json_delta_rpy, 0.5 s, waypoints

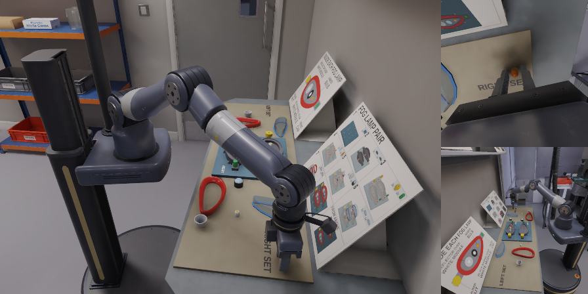R 482 -495 25, 1 0 -100, -8 -100 0, 28. Base. Camera 307 -953 625, 6 85 -52, 100 -7 -1

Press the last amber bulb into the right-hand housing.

{"arm": {"position": {"x": 0.7, "y": 0.3, "z": 1.0}, "grip": 0.06}}
